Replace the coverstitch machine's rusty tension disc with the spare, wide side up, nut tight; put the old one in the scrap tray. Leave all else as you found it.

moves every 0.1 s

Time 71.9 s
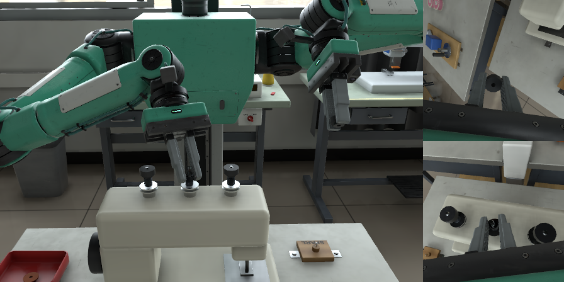C523 R496579393526571434407499463026e397576437 L558557399501574433485566573023e638522482

hold
hold
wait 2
R498495504
R496489509500501500500 L498499501
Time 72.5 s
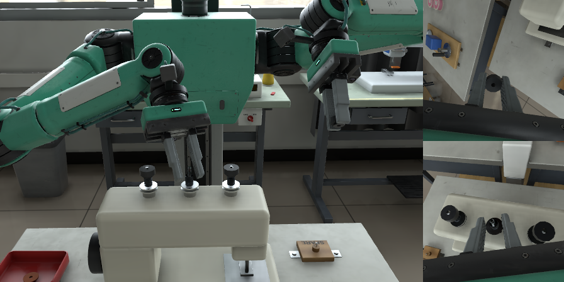C523 R496577394526571434407499463026e397576436 L558557399501574433485566573023e638522482

R492481517500502500500 L493499501502500500500
R488475523500502500500 L485501500505500500500
R477475523500503500500 L472503498509500500500
R465480520500503500540 L460505497513500500500
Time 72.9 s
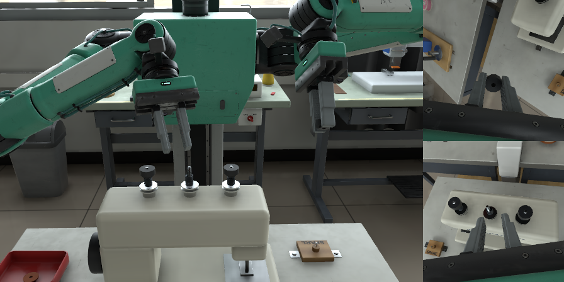C523 R488568403523571433406499467028e394571436 L549558398501581442484558580023e633520475

R456486516500503500540 L451505496516500500500e458483459
R451492512500503500540 L448506496517500500500e453484460
R451495510500503500530 L449506497517500500500e451490461
R451495510500504500500 L449505497517500501500e449495463
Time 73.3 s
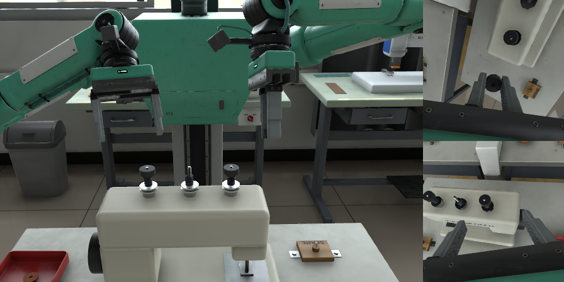C523 R467564408520570432404500471090e377570445 L526562396501594465484535592023e613513458

R452495511500504500500 L449505497517500501500e448499466
R451495511500503500500 L449505497517500500500e445503468
R451494510500503500500 L450505497517500500500e444506471
R452495510500503500500 L453506497516500501500e448509476
